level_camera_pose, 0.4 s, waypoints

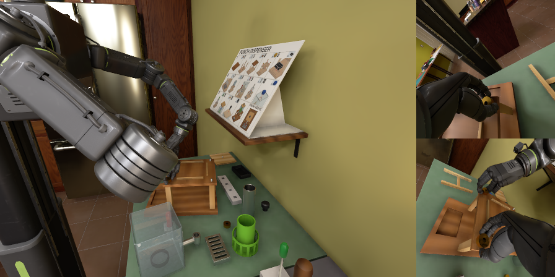R -156 397 635, -4 100 -8, 41 9 91, 23, tips 4 21 103, 21 55 105, 5 58 105, -7 34 48, -18 34 44. L -163 398 797, 7 100 5, 83 -9 55, 19, tips 21 -24 103, 19 -54 104, 5 -57 105, -8 -34 48, -18 -35 43. Base. Camera 549, -1 36 93, 100 2 0
R461599409496600492541509591023t500500500i500500500m500500500r500500500l500500500 L459599449507600505583491555019t500500500i500500500m500500500r500500500l500500500 B500500500

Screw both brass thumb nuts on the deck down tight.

R461595409499600491510509599038t508493501i499510500m500506500r499499505l501499506 L459595449505600507559491580039t492511502i500490501m500492501r500500504l500501503
